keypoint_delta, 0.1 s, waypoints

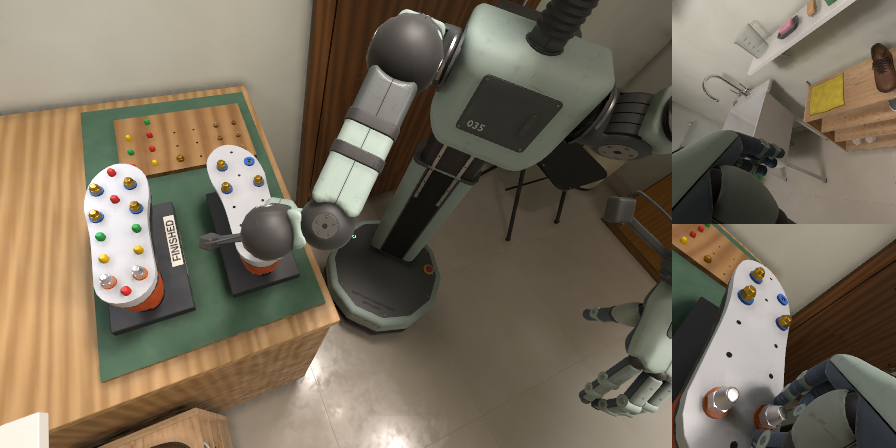R -31 547 306, 0 100 -1, 8 1 100, 14, tips 13 20 105, 13 58 106, 5 36 62, -8 34 55. L 351 358 75, 0 100 0, 38 0 92, 81, tips 13 10 103, 18 -89 104, 3 -89 105, -11 -90 102. Base. Camera 737, 13 84 52, 99 -15 0

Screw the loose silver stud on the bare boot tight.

R499500500514500508487500495t500500500i500500500m500500501r500500500 L501500501500500499500500499 B500500500
